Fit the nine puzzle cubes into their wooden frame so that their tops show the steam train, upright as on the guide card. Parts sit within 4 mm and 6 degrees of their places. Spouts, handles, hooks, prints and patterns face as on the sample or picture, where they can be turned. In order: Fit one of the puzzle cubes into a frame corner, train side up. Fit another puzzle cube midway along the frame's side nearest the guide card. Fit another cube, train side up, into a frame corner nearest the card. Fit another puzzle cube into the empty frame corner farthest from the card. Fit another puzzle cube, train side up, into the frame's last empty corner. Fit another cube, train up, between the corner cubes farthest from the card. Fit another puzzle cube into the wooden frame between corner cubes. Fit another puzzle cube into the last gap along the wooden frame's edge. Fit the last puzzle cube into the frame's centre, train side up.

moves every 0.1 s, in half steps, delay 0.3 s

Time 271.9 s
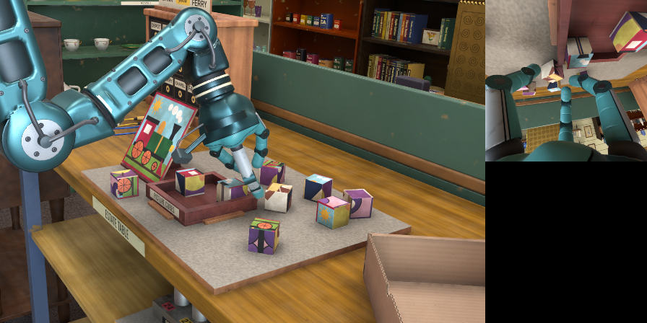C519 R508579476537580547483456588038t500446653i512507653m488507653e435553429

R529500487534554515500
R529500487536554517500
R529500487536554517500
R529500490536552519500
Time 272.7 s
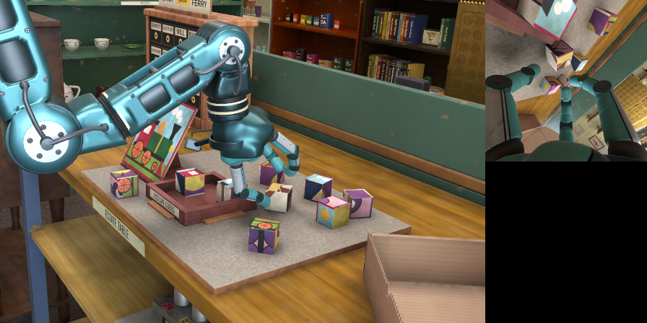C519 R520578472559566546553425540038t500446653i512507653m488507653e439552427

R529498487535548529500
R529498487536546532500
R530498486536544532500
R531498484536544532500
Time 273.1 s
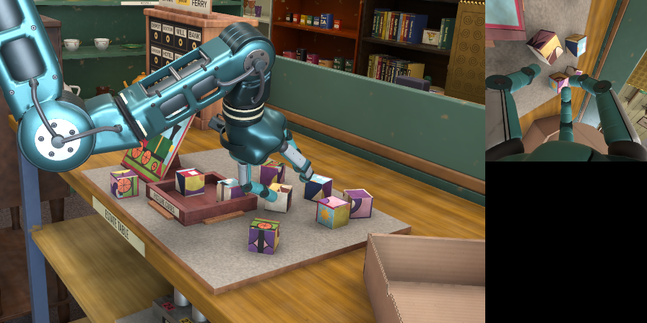C519 R527578469562567540574433498038t500446653i512507653m488507653e444551426

R534498484536544532500
R537500484537542531500
R541500482538540529500
R541504482536538525500
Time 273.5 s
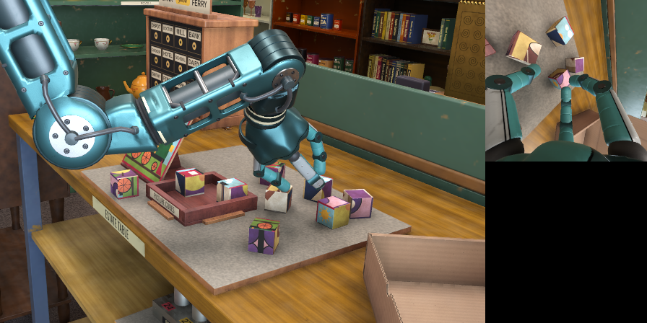C519 R533578466559571539580458457038t500446653i512507653m488507653e451549424

R538510482532534518500
R523518488524524512500
R509522495516516508500
R500516500
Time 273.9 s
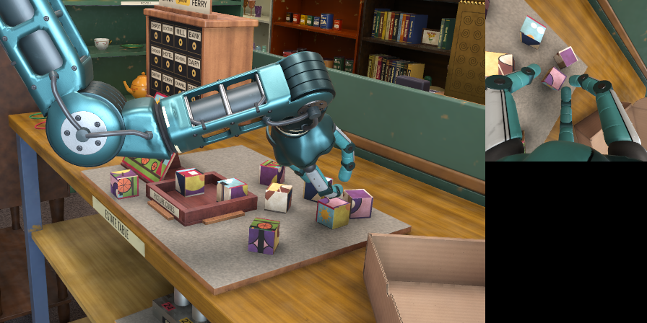C519 R541578462555572541568489428038t500446653i512507653m488507653e456547421

R499506502502502501500
R500500500
hold
hold
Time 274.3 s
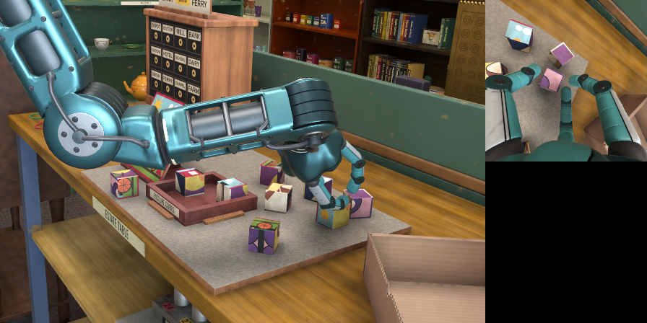C519 R543582461556571543561500421038t500446653i512507653m488507653e456547420

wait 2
R499506502
R497514500501500498500
R497524500
R498528499
R500530500
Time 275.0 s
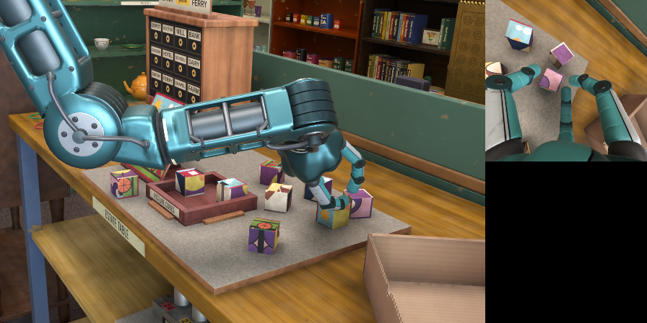C519 R543582461556571543561500421038t500446653i512507653m488507653e456547420

R500530500
R500524500
R500518500
R500510500
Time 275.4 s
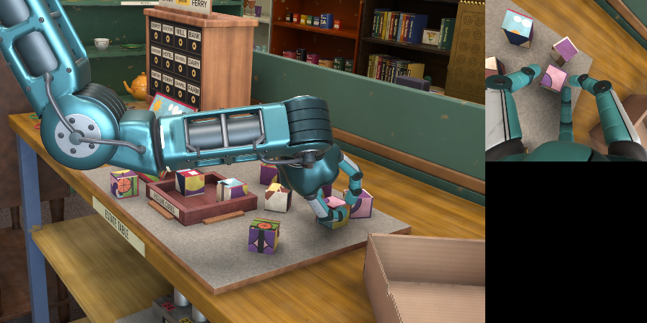C519 R543588461556570543561500421038t500446653i512507653m488507653e455548420

hold
hold
Rt500510500
hold
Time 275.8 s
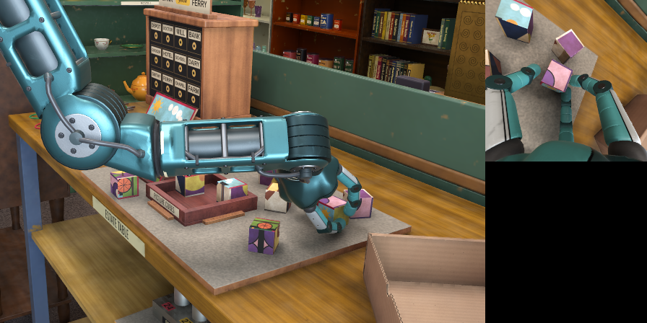C519 R543592461556570543561500421038t500446653i512507653m488507653e456548420

Rt500510500
Rt500508500
Rt500509500m499500500
Ri499499500
Rm499500499
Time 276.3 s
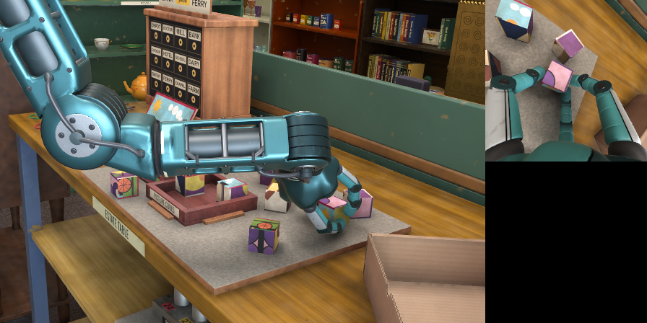C519 R543592461556570543561500421033t500454653i513507653m488507653e456548420

Rt500507499i498499499
Ri497498499m500500499
Ri497498498m501499500
hold
hold
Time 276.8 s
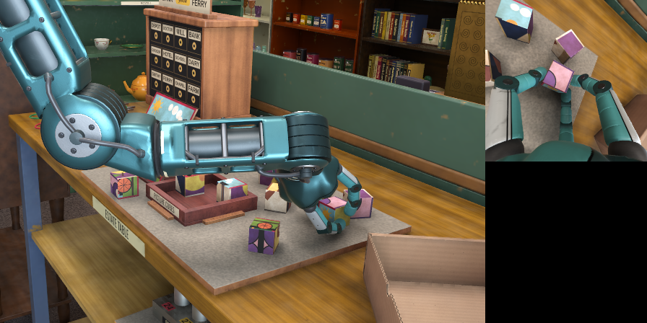C519 R543592461556570543561500421032t500456654i513507653m487507652e456548420

R500486500
R500472500497498497500
R503466503485488490500
R506472502473476483500
R513476503464468478500
R519482505458462475500
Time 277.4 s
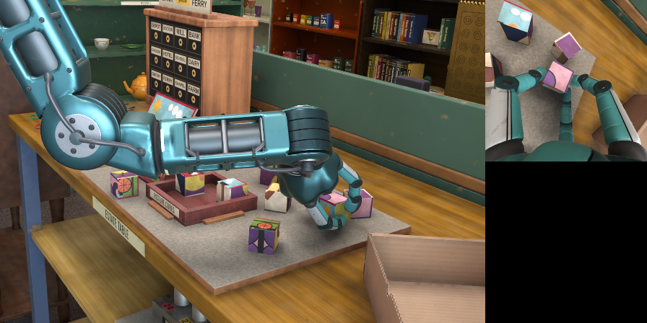C519 R543589461556570543561499421031t500456654i512507652m487507653e455548420

R523486506454460474500
R519488505452460476500
R507490501452460476500
R497494495452460476500
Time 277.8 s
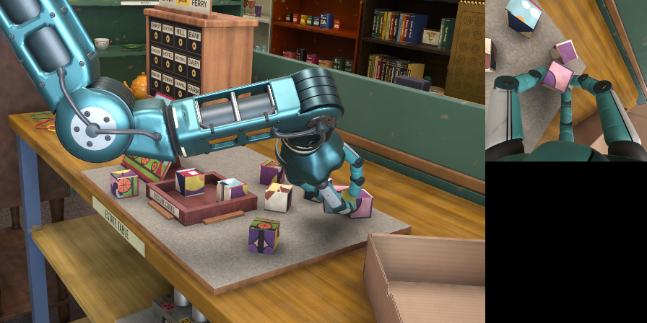C519 R546584462558572538574471440031t500456654i512507652m487507653e460545422

R488498493451460477500
R482500493451460480500
R480502493451460480500
R480504493450460482500
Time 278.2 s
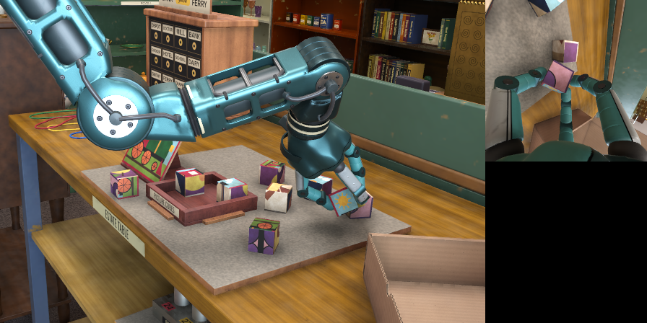C519 R548582462561573531579442478031t500456654i512507652m487507653e463543427

R481504495449460483500
R482504493449460483500
R482504493449458483500
R480504493449460486500
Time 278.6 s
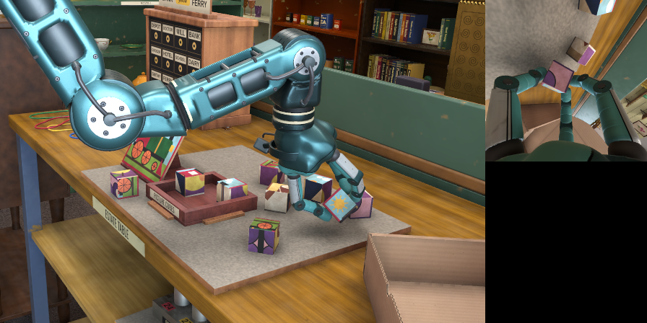C519 R544582460564573523569432524031t500456654i512507652m487507653e459545431

R480504493448460488500
R480504493448460488500
R480506493449460489500
R478508492448460491500
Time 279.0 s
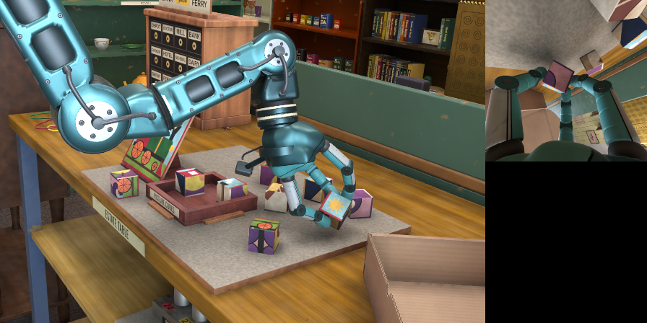C519 R540583458566573516548442566031t500456654i512507652m487507653e452547433

R478510492448462491500
R478514492451464493500
R484520494460470495500
R493524496471478497500
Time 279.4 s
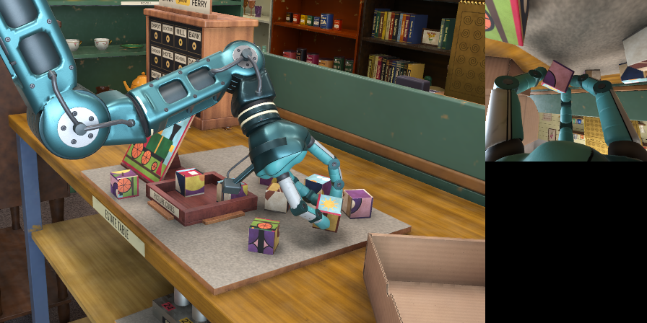C519 R536585457568573508520471594031t500456654i512507652m487507653e445550434

R497526500484488497500
R500524500
R500516500
hold
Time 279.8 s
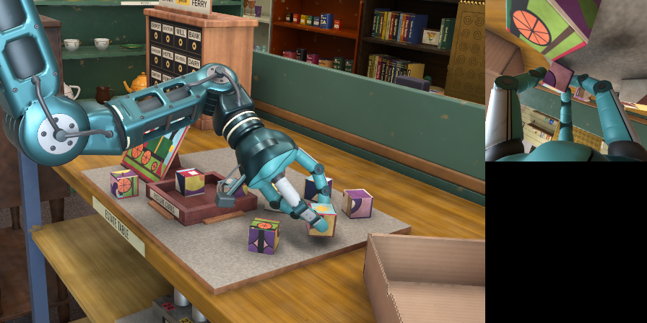C519 R532588455570572502497500600031t500456654i512507652m487507653e439552432

hold
hold
hold
hold
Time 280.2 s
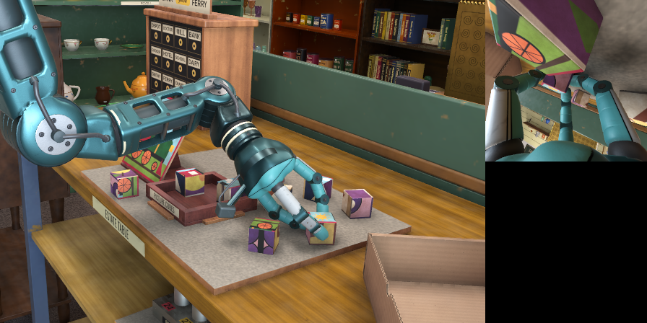C519 R532592455571571502495502600031t500456654i512507652m487507653e438552432

hold
Rt500489500i499500500
Rt500488501
Rt500488501m502499500
Rt500491499m501500500
Rt500497498
Rt500501498m499500500
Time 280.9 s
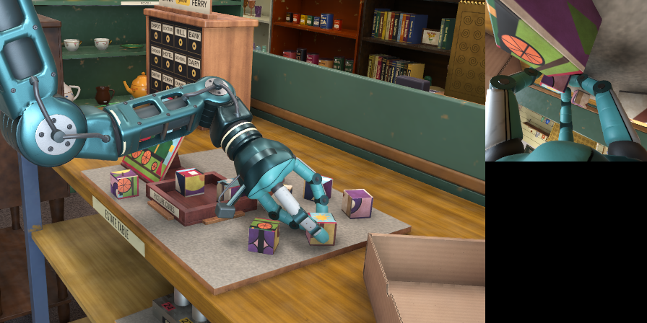C519 R532592455570571502495502600037t500447654i512507652m488507652e438552432

Rt500503499
Rt500503500
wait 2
R500486500
R500474503
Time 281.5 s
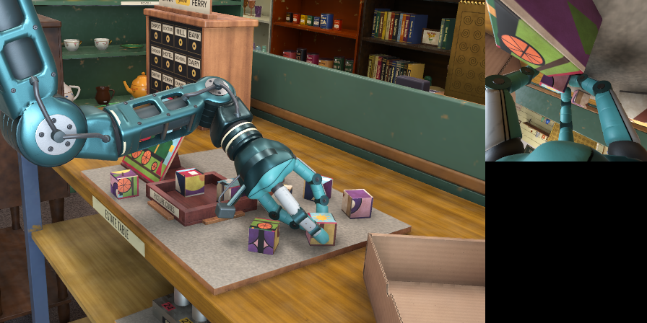C519 R532592455570571502496502600038t500445652i512507652m488507653e438552432

R500464503501500508500
R502462501500498518500
R506466499499498536500
R507474498499496548500
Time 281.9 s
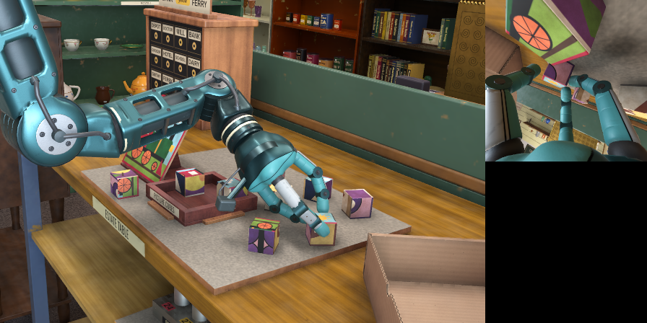C519 R532588456570572502495502600038t500446653i512507652m488507653e439552432

R511480499499496548500
R513486497499496538500
R508498499499498523500
R503510500499500510500
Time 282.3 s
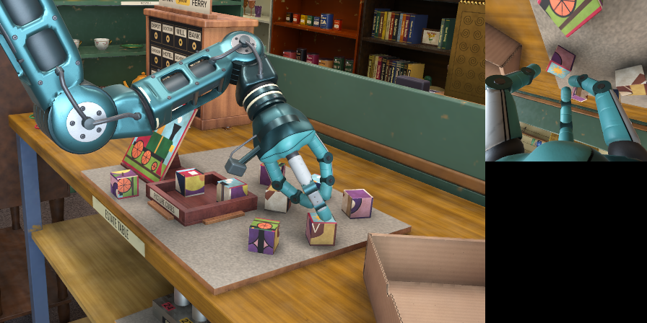C519 R533582456548588503493500600038t500446653i512507652m488507653e448549436

R500510500499500504500
hold
R500500500
hold
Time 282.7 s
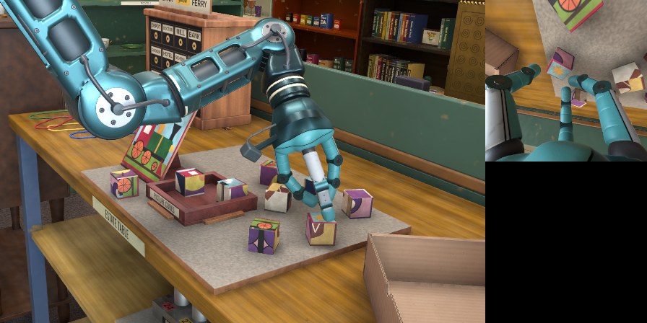C519 R534583455534594503492500600038t500446653i512507652m488507653e457544439

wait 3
R498508499
R498516499
R498522499501502498500
R500524500
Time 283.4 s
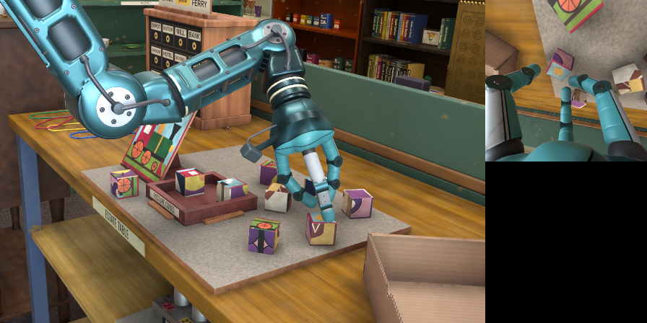C519 R534583455534594503492500600038t500446653i512507652m488507653e457544439

R500522500500500500500
R500518500
R500510500
hold
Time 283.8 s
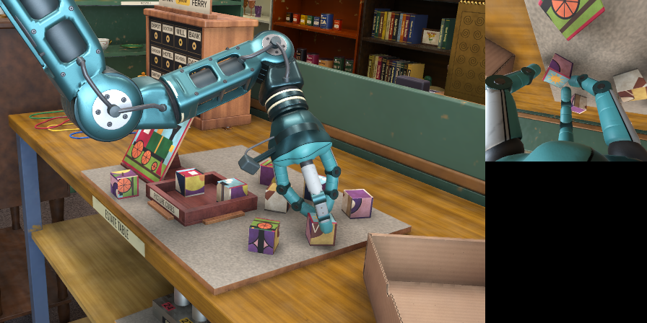C519 R533588455535594503493500600038t500446653i512507652m488507653e456545439

R500500500
hold
Rt500510500
hold
Rt500510500
Rt500509500
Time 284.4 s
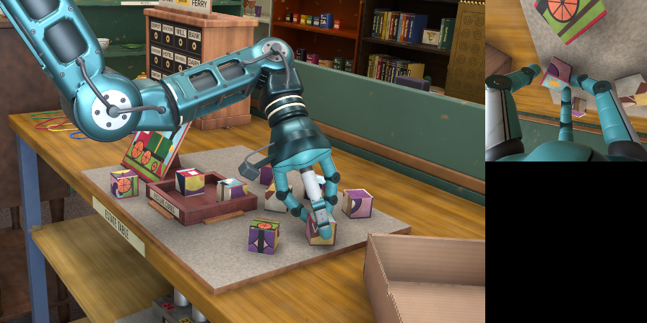C519 R533589455534594503492500600038t500446653i512507652m488507653e456545438

Rt500509499i501500500
Rt500509499
hold
Rm501499499
hold
Rm502499499
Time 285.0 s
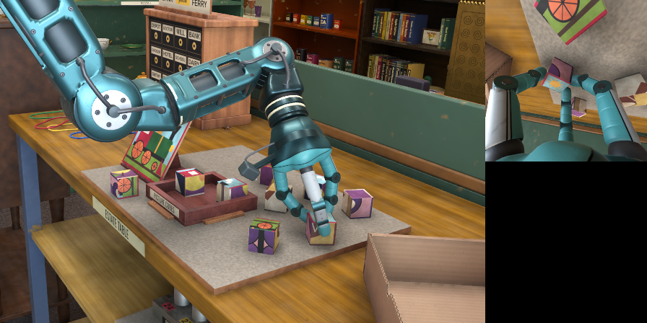C519 R533589455534594503492500600032t500456653i513507652m487507653e456545438

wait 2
R500496500
R500484500e500484500
R500468500e500466500
R500454500e500456500
R500446500e502456501
R500450500e502458501
R500456500e500458500
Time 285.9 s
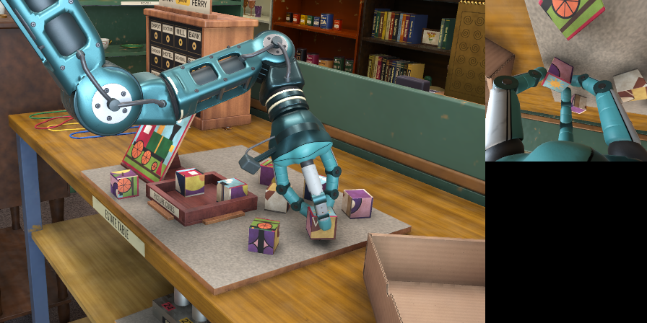C519 R534586455534594503492500600032t500456653i513507652m488507652e456542438

R500458500e500458500
R500456500e500458500
R500460500e500458500
R500470500e498458499
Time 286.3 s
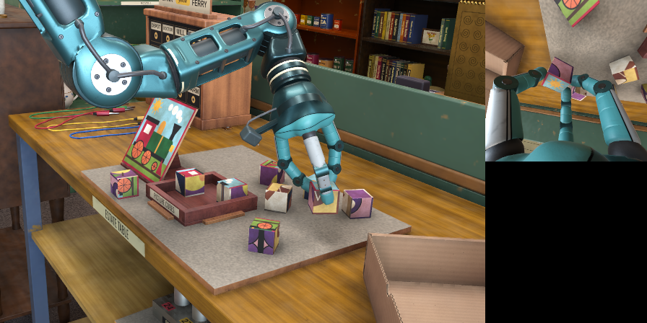C519 R533576455534594503492500600032t500456653i513507652m488507652e456533439

R500486500e498474499
hold
hold
hold
